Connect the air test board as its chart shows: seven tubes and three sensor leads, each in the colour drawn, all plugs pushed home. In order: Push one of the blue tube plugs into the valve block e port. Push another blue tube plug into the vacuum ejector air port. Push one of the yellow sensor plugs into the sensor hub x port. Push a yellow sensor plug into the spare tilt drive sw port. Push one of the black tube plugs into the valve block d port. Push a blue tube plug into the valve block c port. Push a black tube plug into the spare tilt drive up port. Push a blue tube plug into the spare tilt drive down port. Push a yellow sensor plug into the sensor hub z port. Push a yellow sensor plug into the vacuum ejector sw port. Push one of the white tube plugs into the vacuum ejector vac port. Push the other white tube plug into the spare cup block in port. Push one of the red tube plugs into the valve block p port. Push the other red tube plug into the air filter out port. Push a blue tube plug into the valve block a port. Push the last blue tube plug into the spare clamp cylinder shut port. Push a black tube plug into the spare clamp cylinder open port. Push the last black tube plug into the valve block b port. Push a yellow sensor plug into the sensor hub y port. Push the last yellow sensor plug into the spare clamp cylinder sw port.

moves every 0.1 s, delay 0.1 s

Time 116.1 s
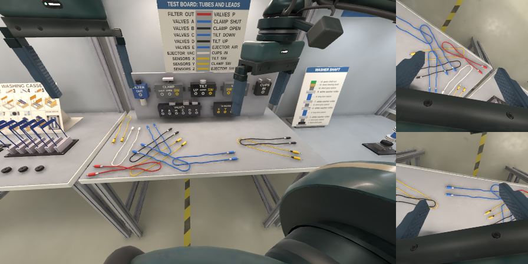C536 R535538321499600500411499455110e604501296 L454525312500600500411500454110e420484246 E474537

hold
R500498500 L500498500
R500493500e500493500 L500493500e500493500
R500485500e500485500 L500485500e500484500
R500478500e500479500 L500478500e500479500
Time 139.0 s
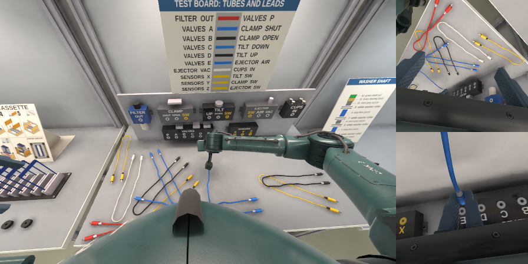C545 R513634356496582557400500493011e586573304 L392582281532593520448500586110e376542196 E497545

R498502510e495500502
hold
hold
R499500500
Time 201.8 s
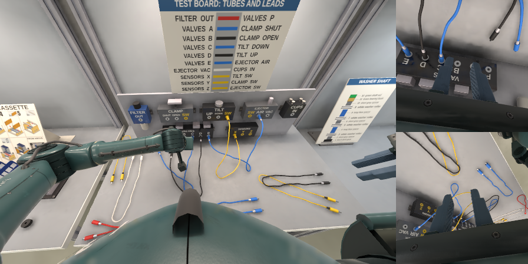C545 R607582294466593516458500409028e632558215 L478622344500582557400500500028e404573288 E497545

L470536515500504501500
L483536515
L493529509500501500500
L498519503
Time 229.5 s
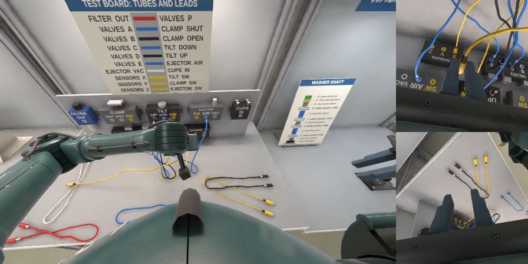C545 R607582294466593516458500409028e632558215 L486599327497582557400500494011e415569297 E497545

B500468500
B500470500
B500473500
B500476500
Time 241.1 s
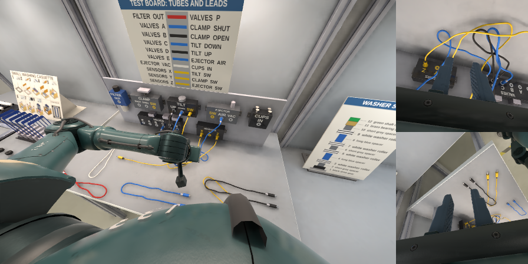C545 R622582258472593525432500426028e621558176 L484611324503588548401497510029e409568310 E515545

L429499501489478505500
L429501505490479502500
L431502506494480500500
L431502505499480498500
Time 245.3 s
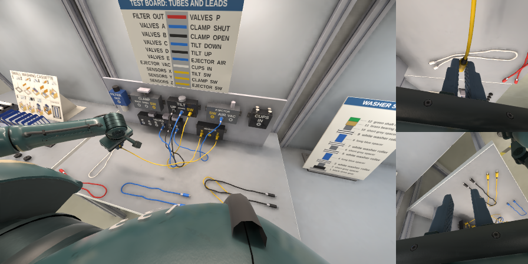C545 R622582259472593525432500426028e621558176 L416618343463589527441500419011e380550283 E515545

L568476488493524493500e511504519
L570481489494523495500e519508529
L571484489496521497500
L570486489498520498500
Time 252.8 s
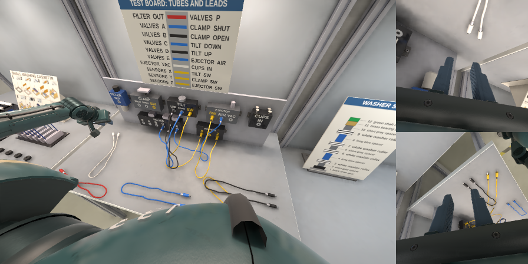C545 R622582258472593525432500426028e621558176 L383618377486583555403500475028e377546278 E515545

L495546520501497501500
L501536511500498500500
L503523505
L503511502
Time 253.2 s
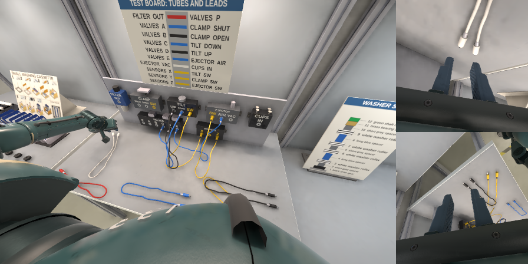C545 R622582258472593525432500426028e621558176 L378637385483582555405500470028e384555289 E515545

hold
L501500500
hold
L500501500500501500496
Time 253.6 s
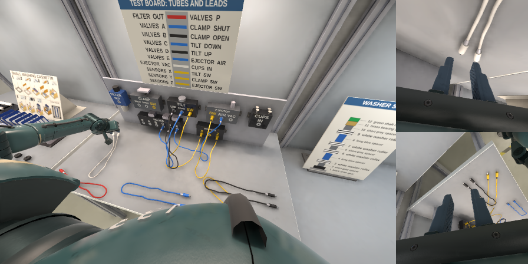C545 R622582258472593525432500426028e621558176 L379640385483582555405500470028e385557290 E515545

L501505500500504500500
L501510500500507500500
L500514500500506500500
L500515500
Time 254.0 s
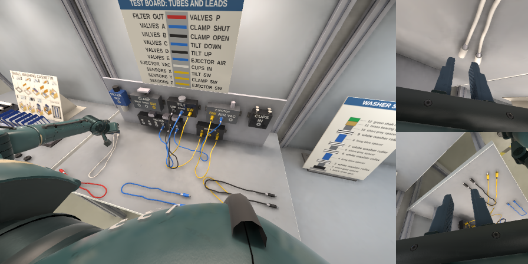C545 R622582258472593525432500426028e621558176 L379642385487582556403500476024e386558291 E515545

L501515500
L500512500
L500509499
L500506499500500500476
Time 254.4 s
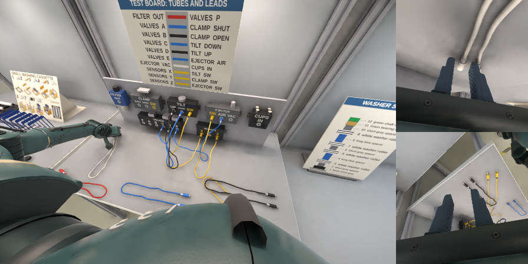C545 R622582259472593525432500426028e621558176 L379648385487582556403500478024e388561292 E515545

hold
hold
hold
hold
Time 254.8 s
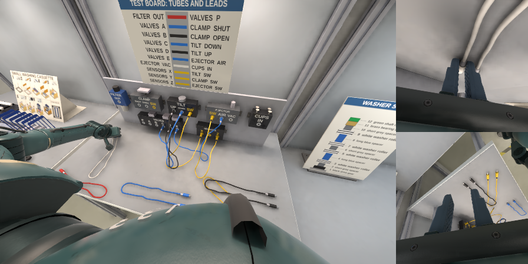C545 R622582259472593525432500426028e621558176 L379649385487582556403500478011e388562292 E515545

hold
L501500501
L501492501
L501480502
L502459500500501500500
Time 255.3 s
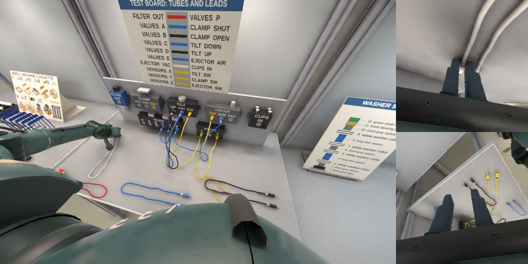C545 R622582258472593525432500426028e621558176 L379647385487582556403500478010e387560291 E515545

L506444497499502500500
L514437490499503500500
L523440482499505500500
L534447475499506500500
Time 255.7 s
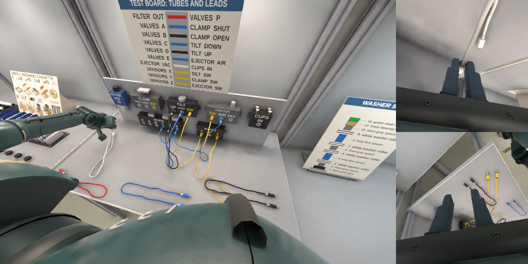C545 R622582258472593525432500426028e621558176 L384624382489582555402500481010e379548282 E515545

L543454470499506499500
L551463468499505499500
L555469467499505500500
L559475468498505500500
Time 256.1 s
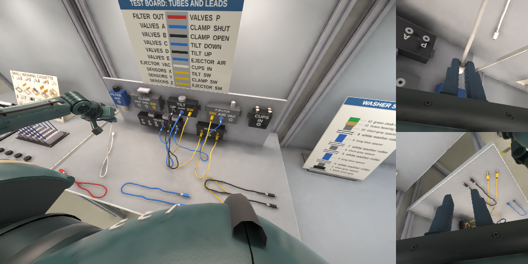C545 R622582258472593525432500426028e621558176 L399607372493583555401500488010e376543274 E515545

L561479469498505500500
L563483470499505499500
L564485471499505499500
L565487472499504500500e511508529
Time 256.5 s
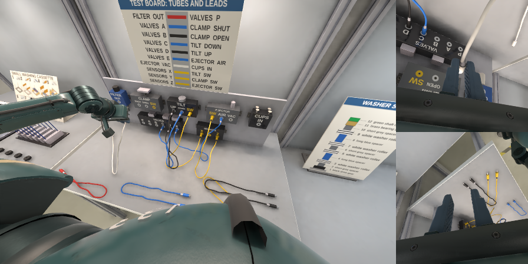C545 R622582258472593525432500426028e621558176 L428597358498584555400500496010e376543277 E515545

L566489474499504500500
L567491477499504500500
L567494478499504500500
L568494479500505500500e543512552
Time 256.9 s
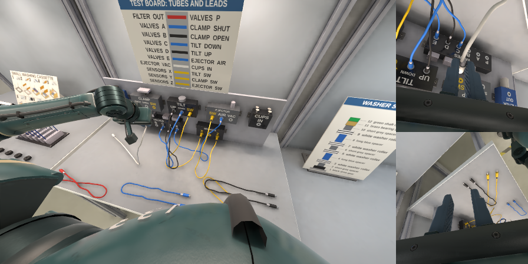C545 R622582258472593525432500426028e621558176 L452593348500584554400499501010e383547290 E515545

L569495480500505500500
L569497482500505499500
L569499484501505499500
L569501487501505499500
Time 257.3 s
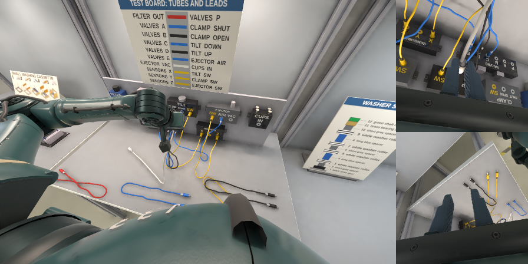C545 R622582258472593525432500426028e621558176 L485590340504584554400500509010e411554315 E515545

L570503490501505499500e571506526
L571507495501506500500e567503519
L570510502501507500500
L566515514501507499500
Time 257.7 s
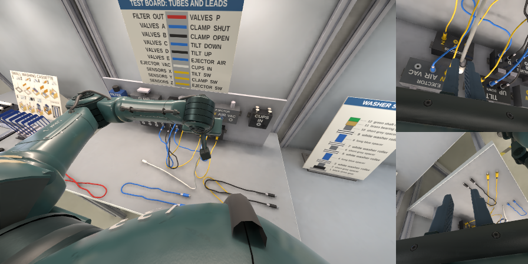C545 R622582258472593525432500426028e621558176 L510592337508583555401499515010e434555323 E515545

L558520525502507499500
L542522535501506499500
L527520540501504499500e516504498
L514513534e508501499
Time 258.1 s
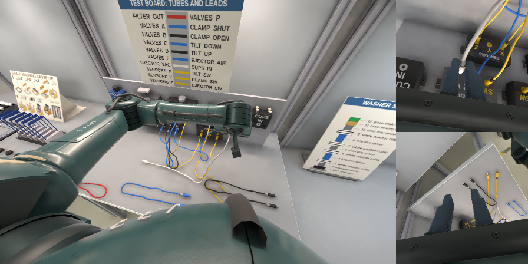C545 R622582258472593525432500426028e621558176 L535601349513582555403499524010e454559324 E515545

L506507523e503499500
L502503512
hold
hold
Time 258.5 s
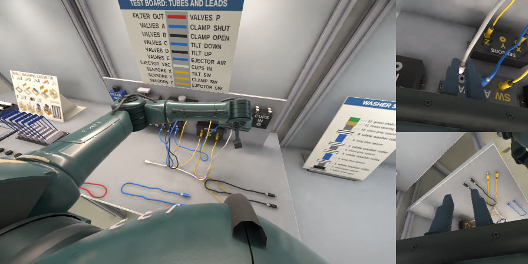C545 R622582258472593525432500426028e621558176 L538603357514582556403500525010e456558324 E515545

hold
L498499507499500500500
L496499513498500500500
L497499517498500500500
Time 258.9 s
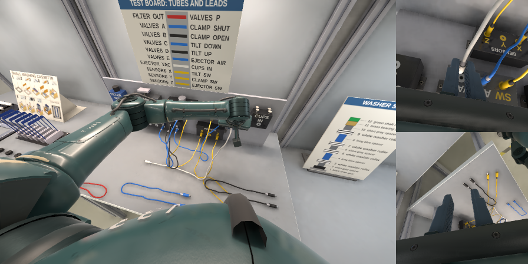C545 R622582258472593525432500426028e621558176 L538603359514582555403500525010e456558324 E515545

L499500516
L501499513
L501499511500500500500
L501499514501499500500
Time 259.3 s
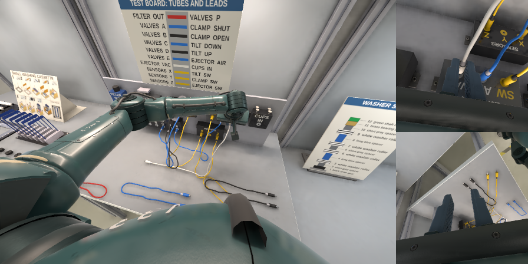C545 R622582259472593526432500426028e621558176 L538603365514584553403500525011e456558324 E515545

L500500515
L499500518503499500500
L498500522504498499500
L498500523
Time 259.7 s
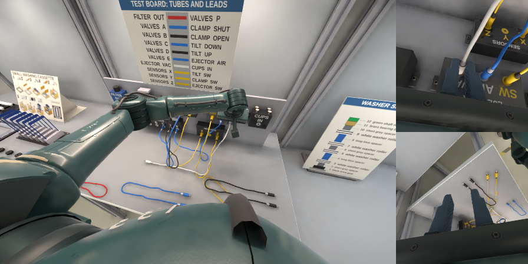C544 R622582259472593526432500426028e621558177 L538603366514584552403500526011e457558325 E515545

L497500524
hold
hold
hold
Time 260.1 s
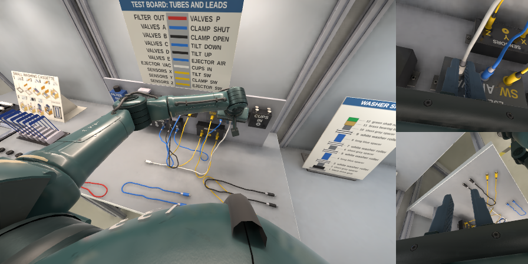C544 R622582259472593526432500426028e621558177 L538603367514585551403500525011e457558325 E515545

L498500512505498500500
L499500502504499500518
L500500500
hold
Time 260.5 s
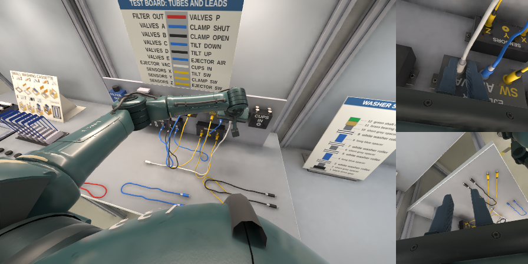C545 R622582258472593525432500426028e621558175 L538603366513584553403500525025e457558323 E515545

hold
L500499498
L498496493e495496501
L494490483e491494502
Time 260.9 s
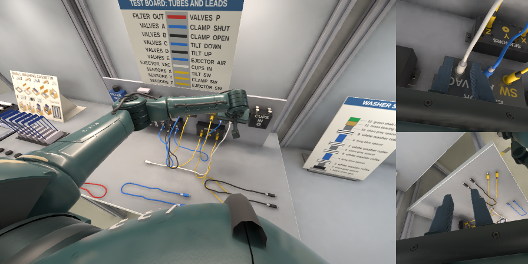C545 R622582258472593525432500426028e621558176 L538602364513583554403500524029e456558324 E515545

L488484466e485495502
L481483452e480497502
L469489448499500500500e472500501
L457497452499499500500e464503499
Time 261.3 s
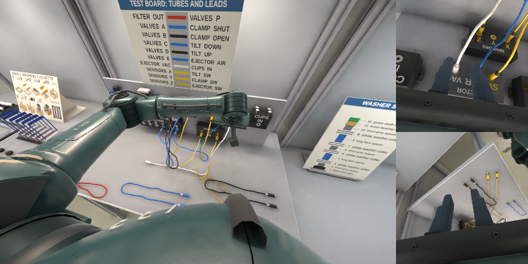C545 R622582258472593525432500426028e621558176 L532596350514583554403500525029e451556325 E515545

L445504463499494500500e457505496
L437510474498487501500
L432515486496481501500
L430517494495476501500
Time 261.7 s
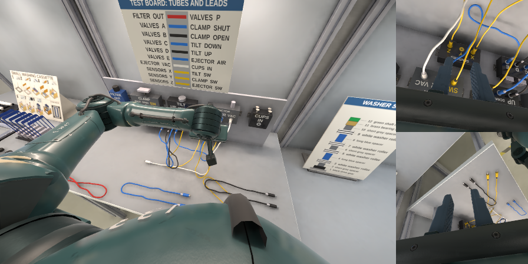C545 R622582258472593525432500426028e621558176 L509598335507584554401500513029e434558323 E515545

L429519500494473500500e450504481
L429521504494472500500
L430522507495470500500
L432524509497469500500
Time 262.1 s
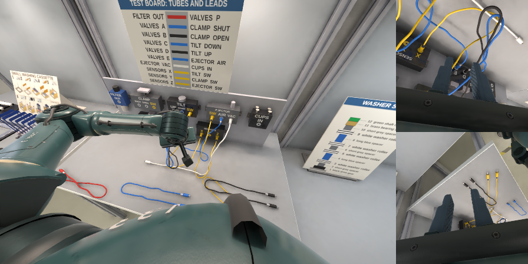C545 R622582258472593526432500426028e621558176 L479606335488588546403500474029e413561315 E515545

L434526510500466500500
L436529511502463501500e475500479
L443535511504459504500
L452540510505458507500
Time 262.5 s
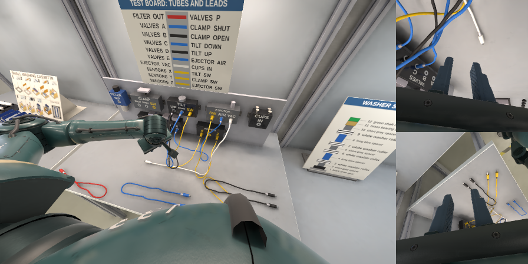C545 R622582258472593525432500426028e621558176 L448620340462587533435500424029e398562303 E515545

L469544506504463507500
L484544503502472505500
L495534500501484502500
L499522500
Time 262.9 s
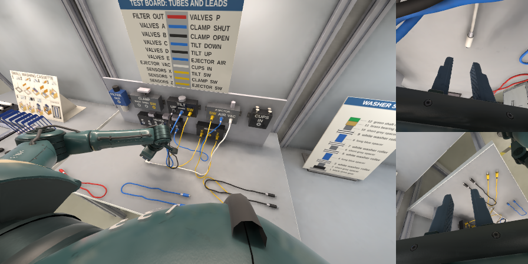C545 R622582258472593525432500426028e621558176 L439637341445582516472500404029e403572303 E515545

L500510500
hold
L501500500
hold
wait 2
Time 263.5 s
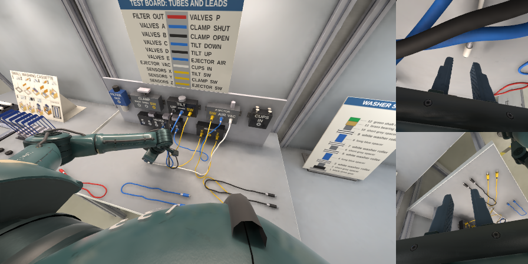C545 R622582258472593525432500426028e621558176 L439640341445582516472500404029e404573303 E515545

L500500500500504500500
L500500500500509500500e496494500
L499500499500516500500
L499499500500521501500
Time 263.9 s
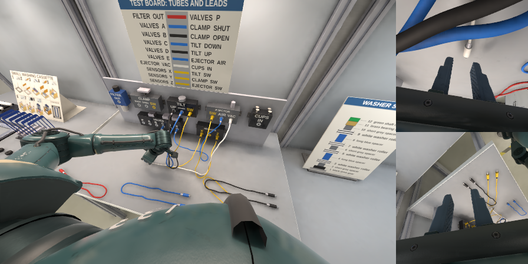C545 R622582258472593525432500426028e621558176 L439640341447582521463500407029e403572303 E515545

L499500498500523501500
L500500499500521500500
L499500499500515500500
L500500500500509500500
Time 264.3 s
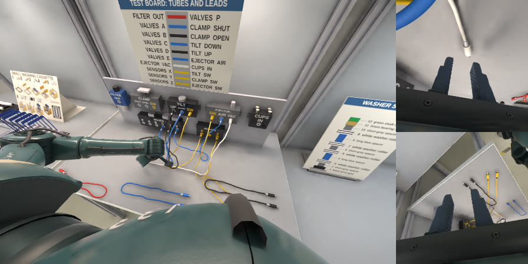C545 R622582258472593525432500426028e621558176 L439640341456582537435500424029e396568299 E515545

L500500500500504500500
L500500500
hold
hold
L500508499500499500500
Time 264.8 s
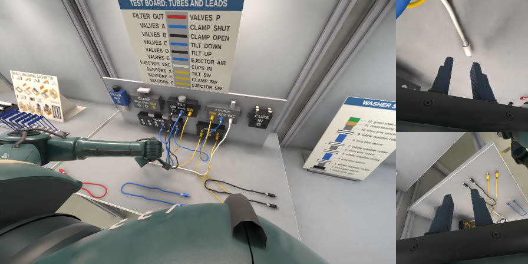C545 R622582258472593525432500426028e621558176 L439640340457582539433500426029e396568299 E515545

L499515498501498500500
L499518498
L499517499
L500513499
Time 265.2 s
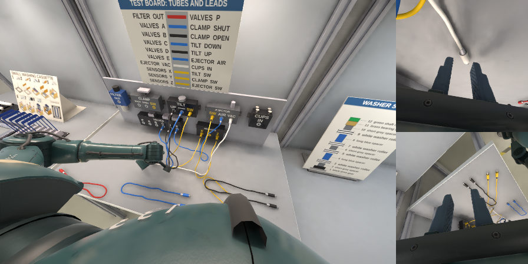C545 R622582258472593525432500426028e621558176 L439645340457581539434500425029e397570298 E515545

L500508499500500500472
L500504500
hold
hold
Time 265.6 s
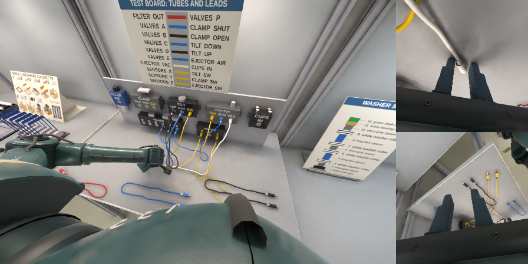C545 R622582259472593526432500426028e621558176 L438648339456581538434500425018e398572298 E515545

hold
hold
L500501499
L499498492e498496500
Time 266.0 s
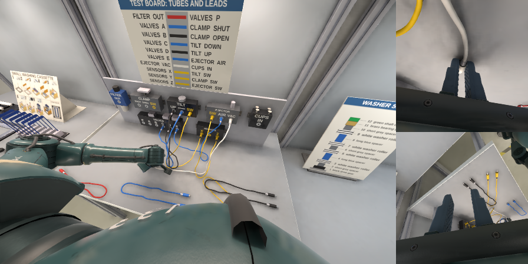C545 R622582258472593525432500426028e621558176 L439648339456581539434500425011e398572298 E515545

L499494481499501500500
L505484467499505500500
L515475456499511499500
L531470458497518498500
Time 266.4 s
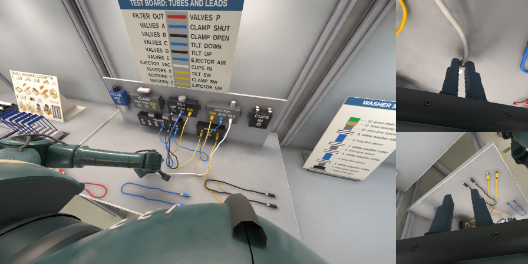C545 R622582258472593525432500426028e621558176 L442642327461582541428500431011e394569296 E515545

L546470466495523498500e510502510
L558471477495524499500e527508522
L563473485496524500500e539512528
L565474490497523500500e548513529
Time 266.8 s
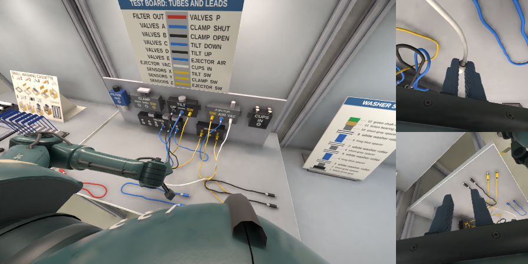C545 R622582259472593525432500426028e621558176 L464630316477586546409498459011e403572303 E515545

L566475493499522500500e553510529
L566475496501522499500e555505526
L567475499503521499500e556500524
L567477502504520499500e556496520
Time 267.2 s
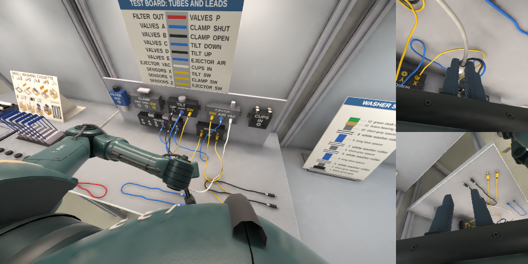C545 R622582258472593525432500426028e621558176 L492619314493585552401499490011e426575315 E515545

L568478505504519499500e554492516
L567480508503517498500e552489511
L567482511503515499500e549488508
L566483514502513499500e547486505
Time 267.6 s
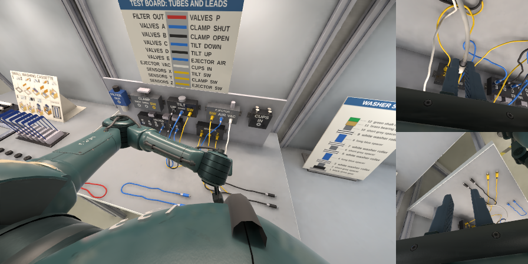C545 R622582258472593525432500426028e621558176 L521611318508583556401499515011e449571320 E515545

L566484517502511499500e545485502
L564486522501507499500e544486498
L562487526e545486494
L559490532e544486491
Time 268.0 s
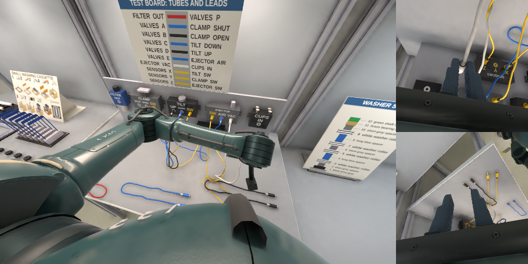C545 R622582258472593525432500426028e621558176 L548605327514582555403499525011e469564320 E515545

L554492537e540486489
L543497541
L531500542
L517502534
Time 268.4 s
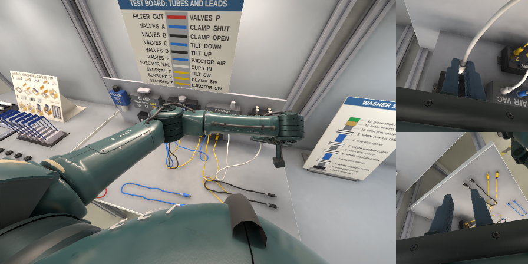C545 R622582258472593525432500426028e621558176 L567603343514582555403499525011e484560315 E515545

L507502523
L502502512
hold
hold
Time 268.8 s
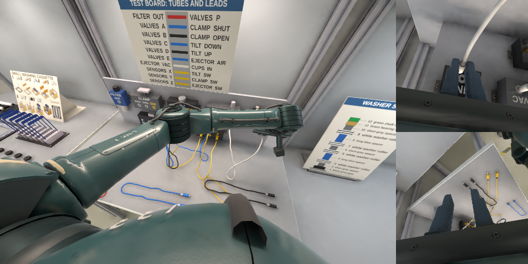C545 R622582258472593525432500426028e621558176 L569603349514582556403500525011e487559314 E515545

hold
hold
L497499507499500500500
L496499514498500500500
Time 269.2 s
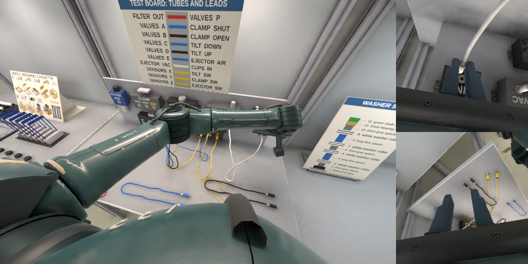C545 R622582258472593525432500426028e621558176 L569603350514582555403500525011e486559314 E515545

L497499517
L499499515499499500500
L501499512
L502499510
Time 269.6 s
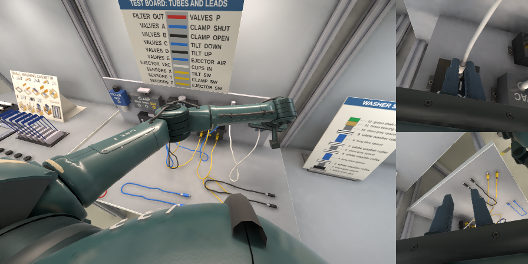C545 R622582258472593525432500426028e621558176 L568603356514583554403500524011e487558314 E515545

L500500511
L499500513
L498500516503499500500
L498501519
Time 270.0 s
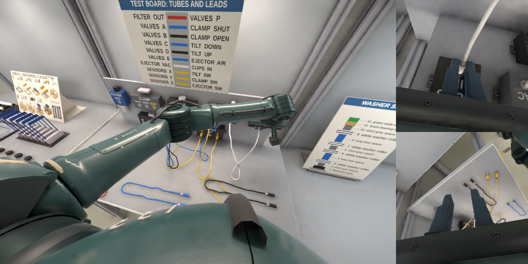C544 R622582259472593526432500426028e621558176 L568603358514584552403500525011e488558314 E515545

L497501521504498500500
L496501521
hold
hold
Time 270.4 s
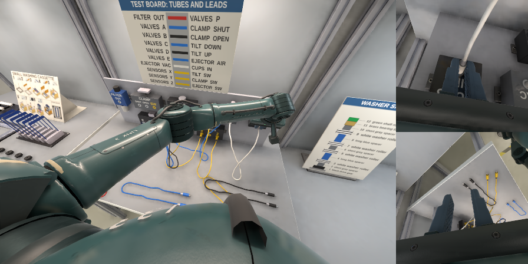C544 R622582259472593526432500426028e621558177 L569603360514584552403500525011e488558315 E515545

hold
L498500511504498500500
L499500502503499500517e498498502
L500500500
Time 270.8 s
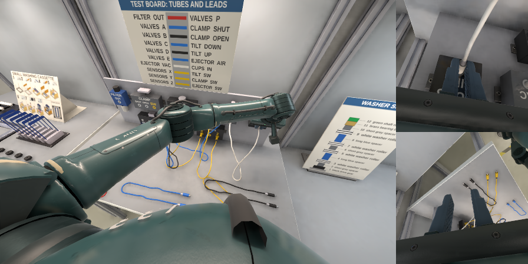C545 R622582258472593525432500426028e621558176 L568603359513584553403500525014e488557314 E515545

hold
L501499498501500500500
L500499498
L498494493
